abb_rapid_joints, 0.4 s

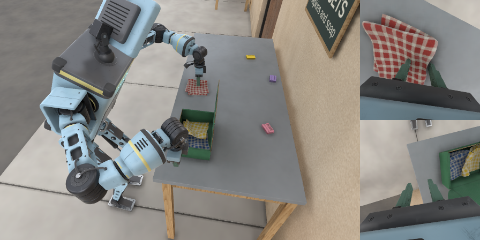R joints 118 60 -77 107 101 -95 47, 485 -290 188, 0 18 -98, -1 98 18, 40. L joints 103 73 -86 97 84 -80 34, 478 462 22, 0 1 -100, -16 99 1, 46. Torso joints 388. Base. Camera 601 -836 973, -13 69 -71, 98 18 0
T_ROB_R: MoveAbsJ [118.4,60.0,-77.3,106.5,101.0,-94.7,47.5], vmax, fine, tool0;
T_ROB_R: g_MoveTo 40.4;
T_ROB_L: MoveAbsJ [102.7,72.5,-85.9,96.9,83.8,-80.2,33.7], vmax, fine, tool0;
T_ROB_L: g_MoveTo 46.2;
Set_torso [388.2];
Set_base [0.0,0.0,0.0];

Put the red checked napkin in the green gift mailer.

T_ROB_R: MoveAbsJ [118.4,59.9,-77.4,106.4,101.0,-94.8,47.5], vmax, fine, tool0;
T_ROB_L: MoveAbsJ [101.6,72.2,-86.1,96.3,83.3,-78.9,33.8], vmax, fine, tool0;
T_ROB_L: g_MoveTo 43.2;
Set_base [0.0,-0.1,0.0];
